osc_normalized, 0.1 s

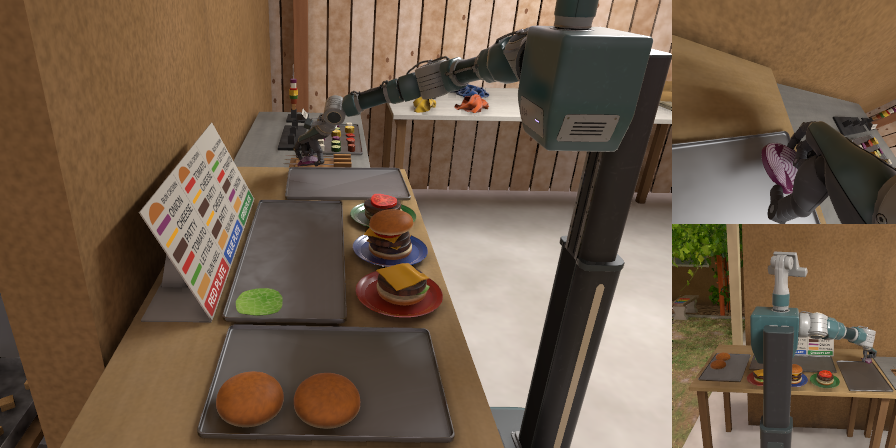R 593 -606 50, -1 0 -100, 74 -67 -1, 36, tips 15 12 111, 15 82 111, 6 43 72, -10 41 64, -21 40 58. Base. Camera 517 1080 639, -1 -90 -43, -100 0 2

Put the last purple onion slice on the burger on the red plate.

[0.000, 0.000, 0.000, 0.000, 0.000, 0.000, 0.30, 0.000, 0.000, 0.000, 0.000, 0.000, 0.000, 0.000, 0.000, 0.000, 0.000, 0.000, 0.000, 0.000, 0.000, 0.000, 0.000, 0.000, 0.000]
